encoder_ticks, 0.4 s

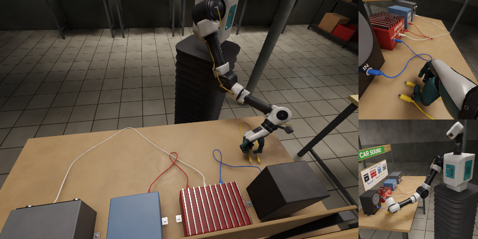R joints 30 6 56 -37 -102 150, 467 -425 31, 25 -38 -89, -84 -55 0, 12, tips 17 28 106, 17 67 108, 6 43 74, -10 41 66, -21 39 60. Torso joints 444. Base. Camera 405 -972 716, -36 57 -74, 82 57 3
2384,2113,2680,1631,887,3752,12,17,28,106,17,67,108,6,43,74,-10,41,66,-21,39,60,444,0,0,2048

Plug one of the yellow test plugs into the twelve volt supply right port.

2409,2125,2590,1652,946,3782,13,17,28,106,17,66,108,6,44,74,-10,41,65,-21,39,60,444,0,0,2048
